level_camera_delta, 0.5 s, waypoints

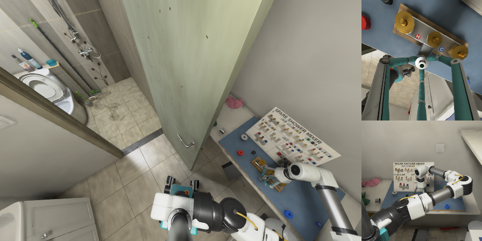R 565 896 81, 0 100 0, 50 0 -86, 30, tips 0 -21 198, 19 11 198, -19 11 198. Base. Camera 1831, -1 86 51, 100 1 0

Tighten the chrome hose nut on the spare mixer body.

R500499500499656499485t500522493i471484488m528482487 B500500500
